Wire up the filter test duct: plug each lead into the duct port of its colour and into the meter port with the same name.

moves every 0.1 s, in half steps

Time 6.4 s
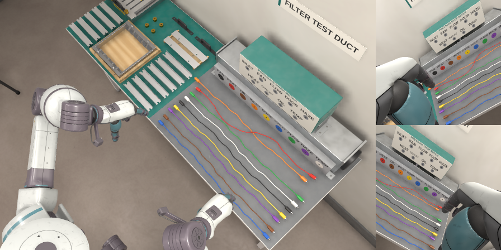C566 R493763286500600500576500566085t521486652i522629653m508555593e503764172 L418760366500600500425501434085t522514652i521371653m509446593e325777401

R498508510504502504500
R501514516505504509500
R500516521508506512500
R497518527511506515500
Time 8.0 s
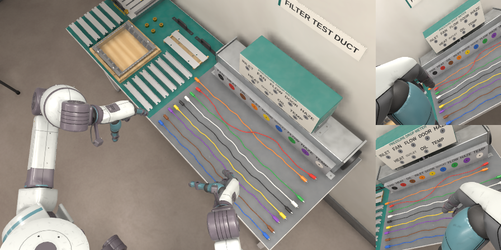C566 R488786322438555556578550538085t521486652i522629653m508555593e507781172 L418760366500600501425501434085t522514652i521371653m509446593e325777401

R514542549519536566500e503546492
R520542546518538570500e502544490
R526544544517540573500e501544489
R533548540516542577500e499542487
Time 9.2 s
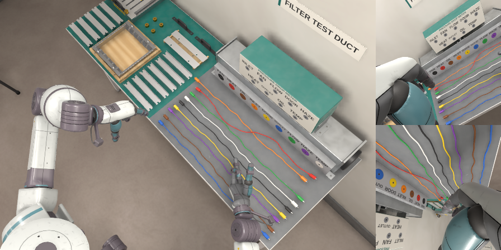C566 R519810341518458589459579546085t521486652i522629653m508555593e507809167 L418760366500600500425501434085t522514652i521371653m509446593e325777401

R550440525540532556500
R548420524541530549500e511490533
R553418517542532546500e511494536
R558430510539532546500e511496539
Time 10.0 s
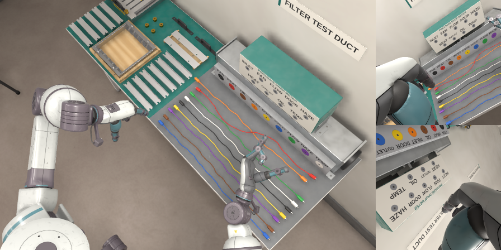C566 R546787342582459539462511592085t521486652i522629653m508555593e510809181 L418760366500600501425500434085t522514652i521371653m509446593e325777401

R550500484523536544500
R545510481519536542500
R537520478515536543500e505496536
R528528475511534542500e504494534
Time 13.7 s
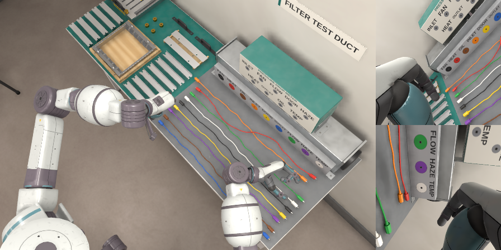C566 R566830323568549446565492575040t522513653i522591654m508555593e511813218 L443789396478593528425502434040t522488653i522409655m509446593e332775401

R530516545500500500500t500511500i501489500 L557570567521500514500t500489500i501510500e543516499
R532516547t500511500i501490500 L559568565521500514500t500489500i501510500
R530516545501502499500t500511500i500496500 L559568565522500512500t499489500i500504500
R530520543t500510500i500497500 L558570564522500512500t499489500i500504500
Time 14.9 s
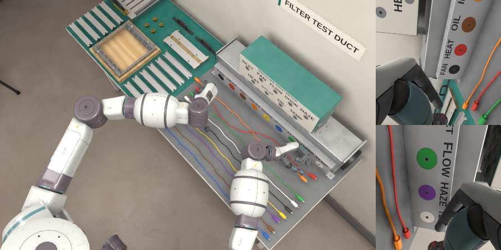C566 R585845347567549444568492573008t522537653i524576654m508555593e503817246 L476831439452563560425506434005t522461653i524426654m508446592e367789395

R517532507t500501500i500502501m500499500 L537584556522502512500t499504501i499493502
R514530501m500500501 L522584545519502512500
R513526499t499494502m500500502 L510576532517502509500
R509522498 L497564521512500508500
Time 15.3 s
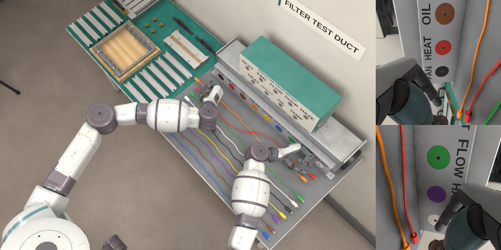C566 R588851347567549444567492573009t521537653i524579655m508554593e502819248 L480847448447551567424508435009t521463653i524422655m508446593e376798391

R507518499500500500500 L494550511510502505500i500499500e506520497
L495526507
hold
L499500499500500500500
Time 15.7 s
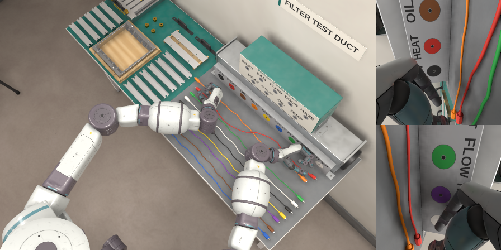C566 R589852347567549444567492573010t521537653i524579655m509554593e502820249 L479851450447548569424508436009t521463653i524421655m508446593e377801391

hold
R500502500
Le496522501
Le493544501
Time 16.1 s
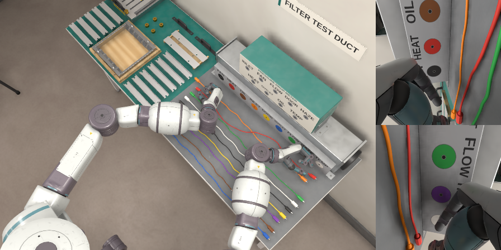C566 R589853347567549444567492573010t521537653i524579655m509554593e502821248 L479851449447548569424508436009t521463653i524421655m508446593e377802391

Le490556501
Le493556498
Le496556496
Le499554493
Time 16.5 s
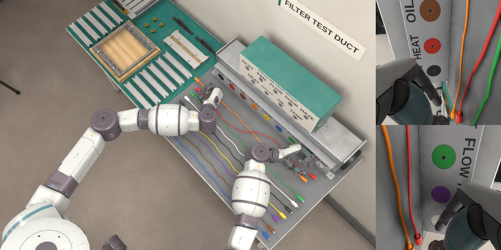C566 R589853347567549444567492573010t521537653i524579655m509554593e502820248 L479851450446549569424508435009t521463653i524421655m508446593e375814390

Le499556490
Le499552490
hold
R500500500
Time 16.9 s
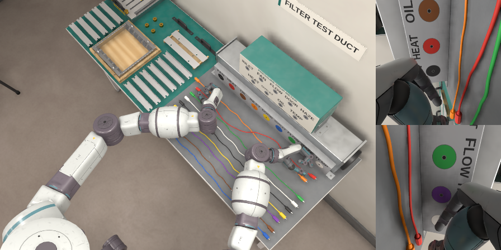C566 R589853347567549444567492573010t521537653i524579655m509554593e502821248 L479852450446548569424508436009t521463653i524421655m508446593e374823389

hold
hold
hold
L500510503500494500500
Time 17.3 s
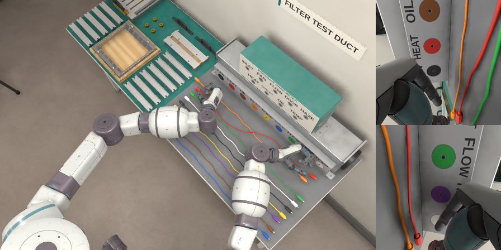C566 R589852347567549444567492573010t521537653i524579655m509554593e502820248 L479851450446548569424508435009t521463653i524421655m508446593e374823389

R499504501 L500520506500488500500
R497522503499496499500 L501526507499486501500
R494540503499492499500e502514485 L501526507500486500500
R499544499500492500500e504514486 L498530507
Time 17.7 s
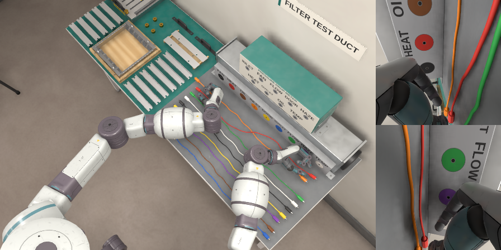C566 R588858347569548446565492576010t521537653i524579655m509554593e502822247 L479857451440548563431508428009t521463653i524421655m508446593e380825386

R506536495 L494530505
R510524491 L488522511
R515516487 L484514515500500500500
R519510483 L485508516
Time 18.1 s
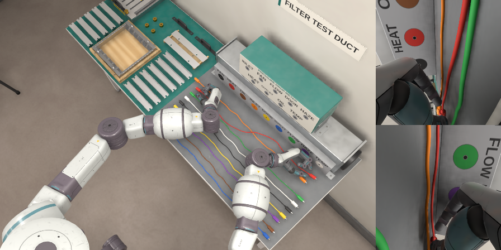C566 R590862346570548447564492576007t519539653i524579655m509554593e502824246 L476861454439548563431508428009t521463653i524421655m508446593e378827386

R521510481t503497501 L484506515
R518508484t504496501 L485504513
R515508487 L487504512
R509504492t503497500 L494504508
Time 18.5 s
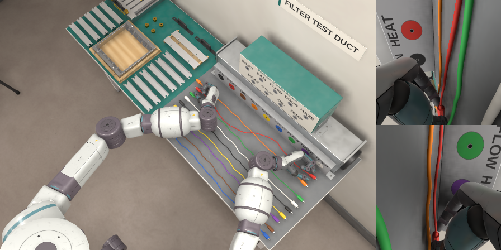C566 R593863343570548447564492576010t520537653i524579655m509554593e503825244 L473862456439548563431508428009t521463653i524421655m508446593e376828387

hold
hold
Lt502501501
Rt504498501
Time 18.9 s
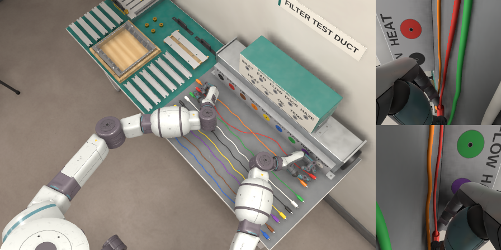C566 R594863343570548447564492576010t521537653i524579655m509554593e503825243 L473862456439548563431508428009t520463653i524421655m508446593e375828387

hold
hold
Lt503501500
Ri500499500 Lt503499500
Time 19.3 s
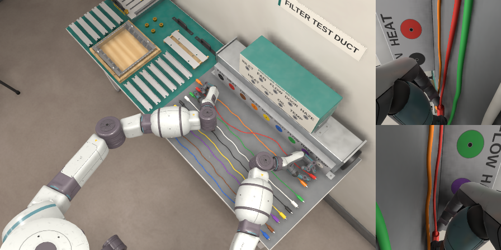C566 R593863343570548447564492576010t521537653i524579655m509554593e503825244 L473862456439548563431508428009t520463653i524421655m508446593e375828387

Rt501503500i500495500 Lt501495500i500503500
Rt500505500i500494500 Li500504500
Ri501494500 Lt501494500i500504500
Rt501505500i501493500 Lt501494500i500505500
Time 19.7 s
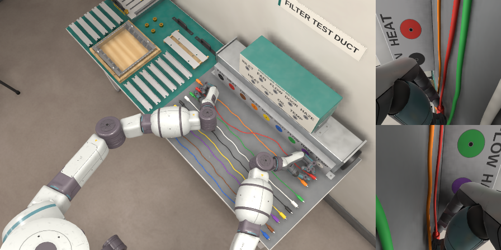C566 R594863343570548447564492576004t520540653i524574656m508554593e503825243 L473862456439548563431508428003t520458654i524425655m508446593e375828387

Rt501505500i501493500 Lt501494500i500505500
Rt501501500i500496499 Lt501498499i500501499
Rt502509497i502489496m500500498 Lt502491497i501509497m500500498
Rt503517494i503482492m500499496 L500502500t503483494i503516494m500501496
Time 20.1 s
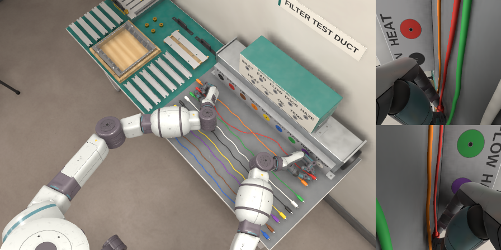C566 R594863343570548447564492576002t520541653i524572656m509554592e503825243 L473862456439548563431508428001t520457653i524426655m508445593e375828387

Rt503521493i504477491 Lt503488496i502511496
R500504500m500500496 Lt502491497i501508497m500500496
R500504500500500500500t503520493m500500496 Lt502491497i501510497m500500496
Rm500500496 Lt502492498i501509498m500500496
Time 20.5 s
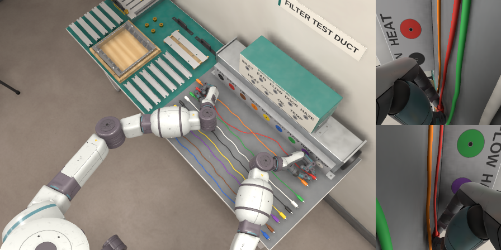C566 R594863343570548447564491576000t520543653i524571655m509554586e503825243 L473862456439548563431508428000t520456653i524426655m508446587e375828387

Rm500500496 Lm500500496
Lm500500496
Rm500500496 Lm500500496
R496496501 L504492496
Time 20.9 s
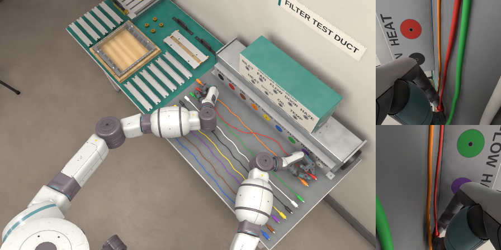C566 R594863343570548447564491576000t520543653i524571655m509554582e503825243 L473862456439548563431508428000t520456653i524426655m508446582e375828387

R488486505500498500500m500501497 L509480492499504501500m500499497
R480468510500496500500t503517495i504481493m500501498 L518464484500508503500
R471454513500492500500t502510497i502487496m500501498 L520450477501514504500
R459446523499486501500t502508498i502489497m500501498e511476485 L521450473501522507500
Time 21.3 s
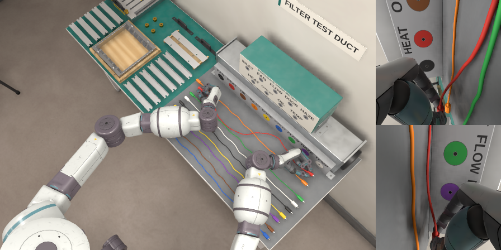C566 R589856345572548450560491579001t520542653i525571656m509555579e504823241 L477854452443547568426507434000t520456653i524427655m508445579e375825388

R449446533497482500500m500501499e511472488 L521462476501528510500
R438448548497476500500t502510497i502488496e508474490 L518478478499534511500
R433456555499472501500i501489496e506482492 L515488481498536513500m500499499
R432458559499470501500t502512497i501487496e505484493 L512494486499536511500t502489497i502510497
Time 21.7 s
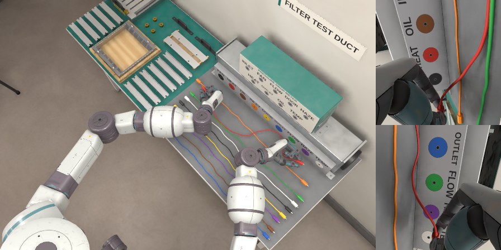C566 R576846356580547463545493589002t521541653i525571655m509556578e506818239 L481849448458542580411499453001t520456653i524427655m508444579e369822392

R430462560499468501500t502515496i501486495e504484496 L512498486499536511500t502487496i502513496
R432466562499466501500t503517495i503484494e503484497 L511500488499536511500t502485495i502515495
R433466563499464501500t503519494i503482493e501484501 L509500486499536511500t503483494i503517494
R430466563499464501500t503521493i503480492e501484504 L509500486499538511500t503481493i503518493
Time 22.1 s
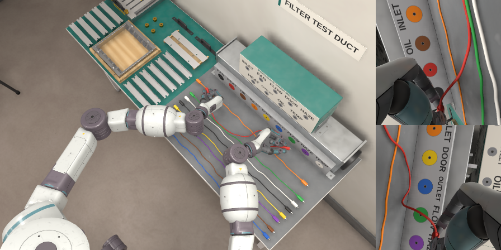C566 R562838369587547483522495597001t520542653i524570655m509556578e506815239 L485849446476539589403491478000t520456653i524427655m508444578e360821395

R430466563499466501500t503522493i503479492e500484508 L509500489499538511500t503480493i503519492
R432468562499466501500e499484511 L509500489498538513500
R433466563499466501500e498480513 L509500489498536513500
R434468562499464501500e498478515 L508502490499536511500
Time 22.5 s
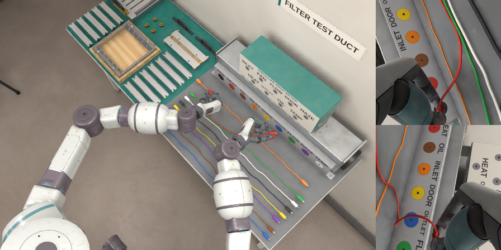C566 R547832383588547504498496600000t520542653i524571655m509556578e506811241 L487849443497538593402482504000t520456653i524427654m508444578e352818398

R433466563499464501500e496478517 L510500491499538511500
R433466563499464501500e496478520 L509500492499538511500
R433466563499464501500e495474524 L509498492498536513500
R436468560497466500500e493472525 L509500492498536513500
